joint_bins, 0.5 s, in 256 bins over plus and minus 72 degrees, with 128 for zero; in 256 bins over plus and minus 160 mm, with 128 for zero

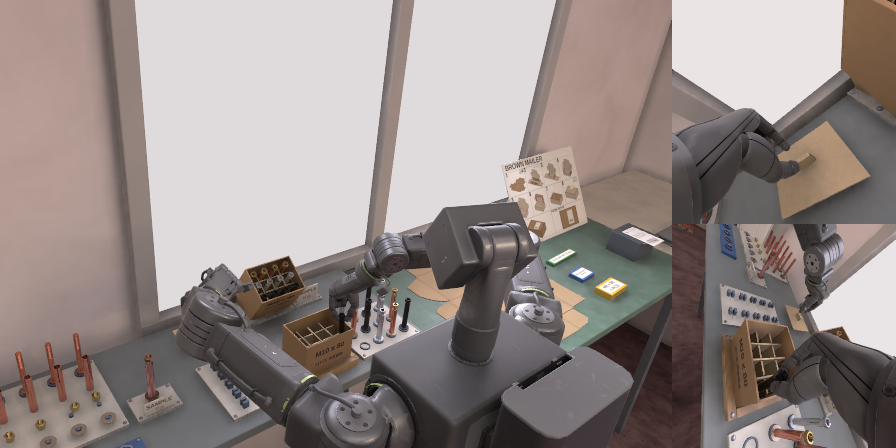R joints 90 53 -89 120 76 -59 26, 477 -109 134, -2 -3 -100, 70 71 -4, 2, tips 13 29 104, 13 50 105, 5 38 53, -8 36 47, -18 35 43. L joints 97 16 -122 60 69 -42 69, 724 125 64, 10 0 -99, -99 -10 -10, 9, tips 13 -24 105, 13 -54 106, 6 -36 63, -8 -34 56, -18 -33 50. Torso joints 650. Base. Camera -349 621 952, 68 -57 -46, -61 -79 8

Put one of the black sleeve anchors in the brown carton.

122 126 125 126 121 131 129 0 128 125 129 128 131 129 128 128 128 128 128 128 128 128 128 128 128 128 128 128 128 128 27 128 128 128 128 128 128 128 128 128 128 128 128 128 128 128 128 128 128 128
